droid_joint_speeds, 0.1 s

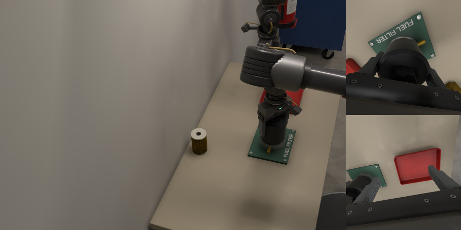R joints 122 27 -125 132 -58 9 -158, 405 -209 197, 0 0 -100, -23 -97 0, 110. L joints 102 -4 -119 115 -58 -1 -30, 381 19 87, 0 0 -100, 82 57 0, 87. Torso joints 809. Camera 493 1133 1187, 16 -72 -68, -99 -12 -10

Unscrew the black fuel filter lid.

[-0.01, -0.01, 0.00, -0.01, 0.00, 0.00, 0.00, 0.00, -0.07, 0.03, 0.09, -0.05, -0.11, -0.01, 1.92, 0.30, 0.001]
